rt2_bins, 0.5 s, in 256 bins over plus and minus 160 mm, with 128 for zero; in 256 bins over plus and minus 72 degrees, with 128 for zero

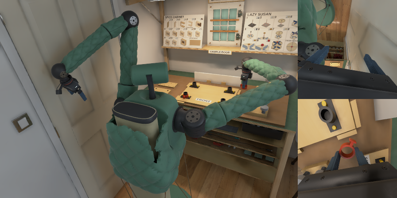R 868 -370 112, 0 0 -100, 99 -11 0, 45. L -120 424 427, 32 12 -94, 6 99 15, 110. Base. Camera -765 -585 991, 69 51 -51, 52 -84 -14

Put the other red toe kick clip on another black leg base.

0 102 142 131 128 128 164 173 128 128 128 128 128 128 0 128 128 128
